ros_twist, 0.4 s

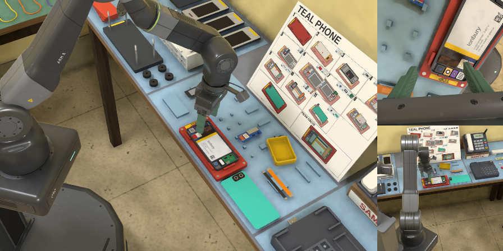R 525 223 38, -10 -10 -99, -26 -96 12, 75. Base. Camera 696 -681 1087, -16 63 -76, 97 24 0

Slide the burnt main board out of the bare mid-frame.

twist: {linear: {x: 0.000, y: 0.000, z: -0.028}, angular: {x: 0.00, y: 0.00, z: 0.00}}
gripper: {position: 0.075}
cmd_vel: {linear: {x: 0.000, y: 0.000}, angular: {z: 0.000}}
